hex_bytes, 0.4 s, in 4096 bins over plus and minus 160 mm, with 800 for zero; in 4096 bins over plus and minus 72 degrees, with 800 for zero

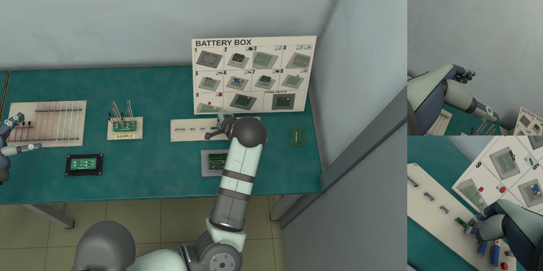R 62 1255 586, -17 98 0, -4 0 100, 0, tips 13 31 104, 13 49 105, 5 37 62, -8 34 55. L -453 892 402, 80 9 59, 58 13 -80, 81, tips 13 10 103, 18 -89 104, 3 -89 105, -11 -90 102. Base. Camera 1279, 0 92 40, 100 0 0

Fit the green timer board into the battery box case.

80C8007CB800800800FFF80583B7E980F7C17F18078017C98007FF7D2800800800800800800000800800800800800800800800800800800800800800800
